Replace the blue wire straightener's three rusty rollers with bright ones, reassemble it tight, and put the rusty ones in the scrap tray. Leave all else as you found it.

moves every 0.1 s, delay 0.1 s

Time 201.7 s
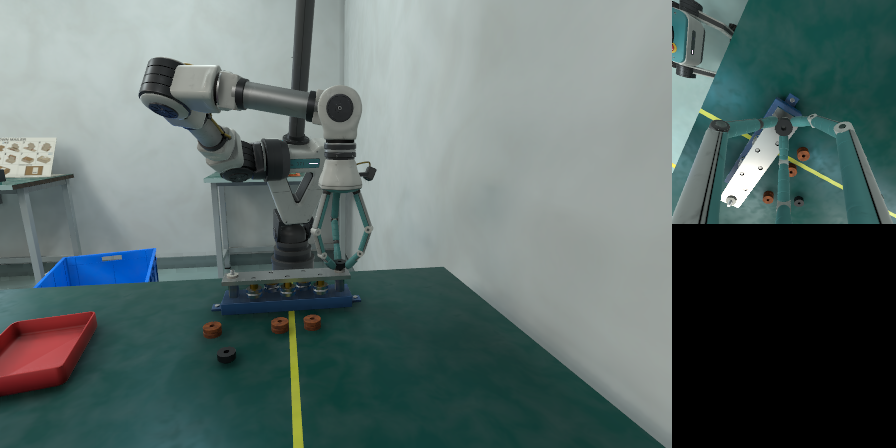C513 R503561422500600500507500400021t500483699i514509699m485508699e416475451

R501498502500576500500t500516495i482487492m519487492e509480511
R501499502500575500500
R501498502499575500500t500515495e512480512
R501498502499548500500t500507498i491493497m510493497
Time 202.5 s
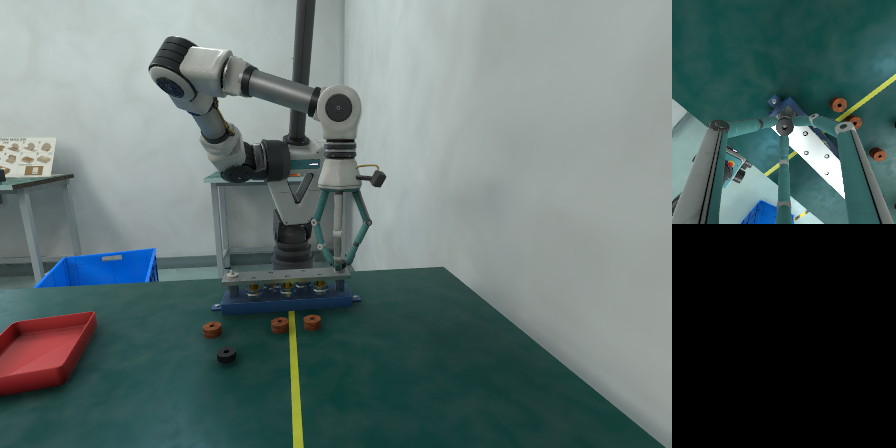C513 R503561422500600500410500457024t500483699i516511700m484509699e420466456

R500499501500425500500t500497500i502500500m498501500
R500499501500425500500i503501500m498502499
R500499501500425500500e493524488
R500499501500425500500t500499500i502501500m499501500
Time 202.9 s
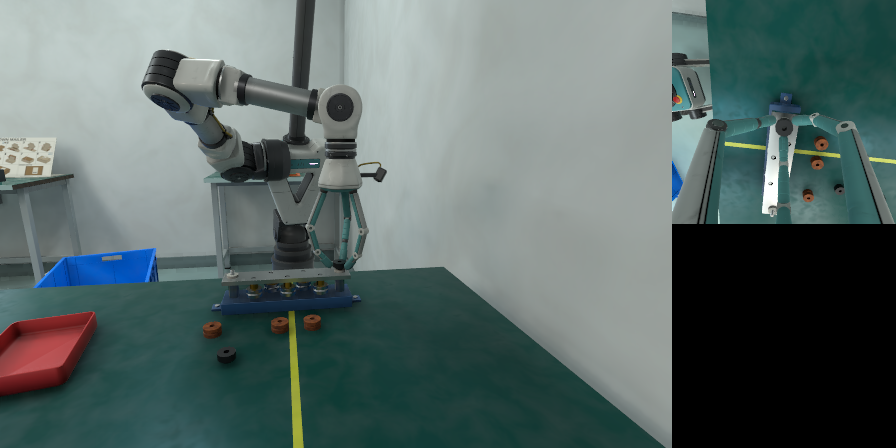C513 R503561422500600500485500401029t500479699i518511700m481510699e417473452

R500499501500425500500t500498501i502500500e496520491
R500499502500425500500
R500499501500425500500e498519492
R501499501500425500500t500499500
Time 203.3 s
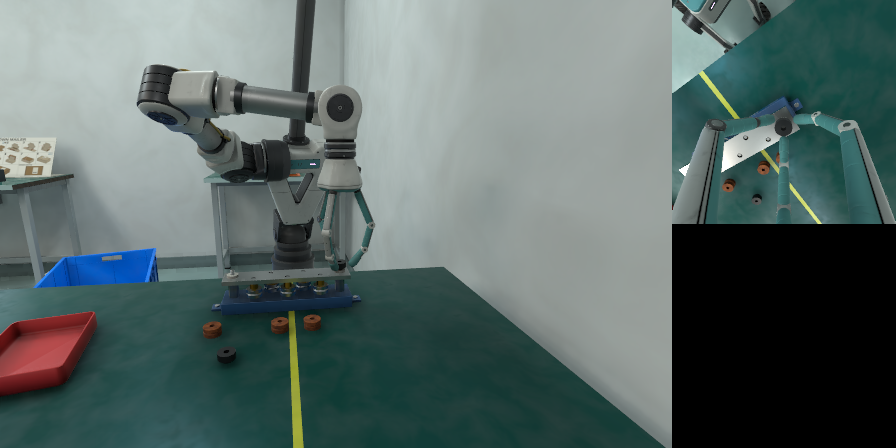C513 R503561422500600500559500419033t500477699i520512699m480511699e415480449

R501498501500425500500m499500500e500515494
R501499501500425500500
R500499501500425501500e501516494
R500498502500425500500
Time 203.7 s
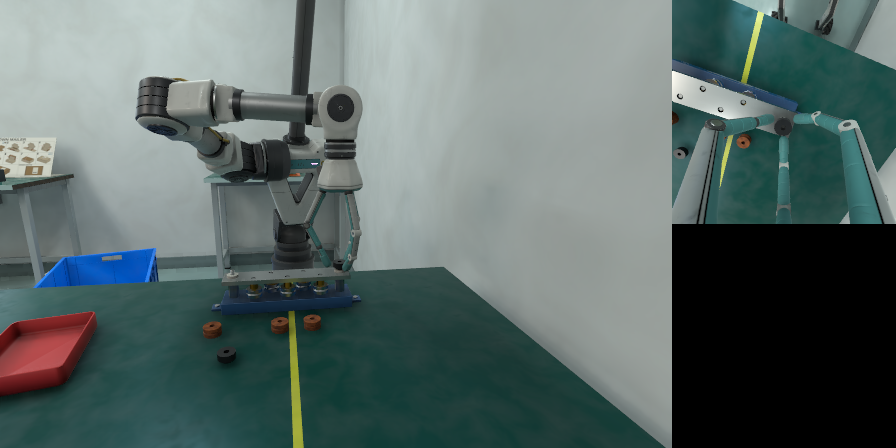C513 R503561422500600500600500507035t500476700i520512699m479511699e414485447

R500499502500425500500e500515495
R501499501500425500500
R501499501500424500500e501513496
R501499501500424500500
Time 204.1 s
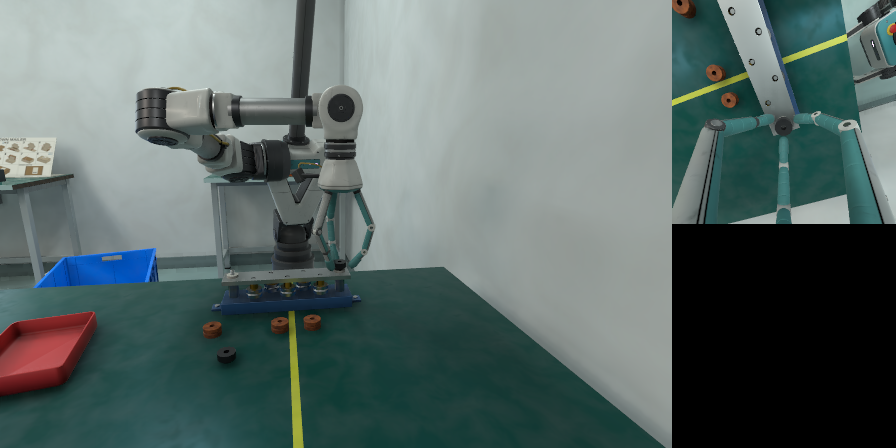C513 R503561422500600500557500582035t500476700i520512699m479511699e414490445

R500499501500425500500e501513496
R500498502500425500500t500505500i496497500m504498500
R500499502500425500500e500512497
R501499501500438499500t500505500i496498500m504498500
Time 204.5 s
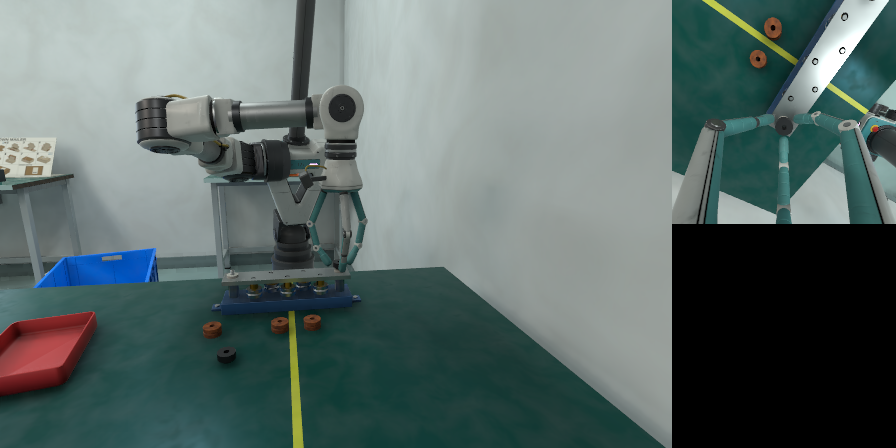C513 R503561422500600500472499596033t500477700i520511699m480511699e414494444

R501499501500462499500t500505500i496498500m504498500
Rt500501500i499500500
Rm504498501
Rt500507498i492494497m507497498
